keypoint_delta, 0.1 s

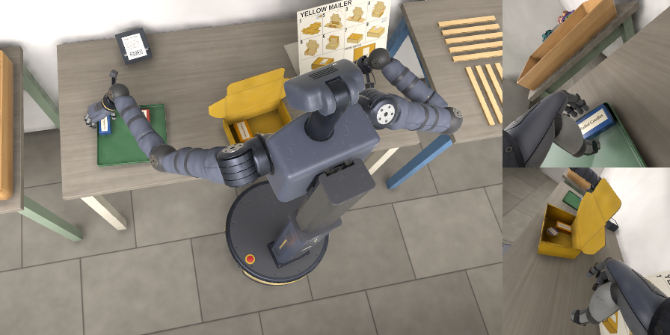R 408 1356 836, 1 100 -2, -99 1 16, 49, tips 15 3 125, 15 90 126, 6 44 74, -10 40 66, -21 39 60. L -491 1498 750, 1 100 0, 99 -1 16, 61, tips 15 -9 124, 21 -84 125, 4 -85 125, -13 -85 122, -27 -84 111. Base. Camera 1534, 6 94 35, 100 -6 0

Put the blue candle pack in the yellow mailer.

R500500499496500502505500500t500500500i500500500m500500500r500500500l500500500 L511504500505500502496500500t500501500i500500500m500501500r500500500l499497498 B500500500
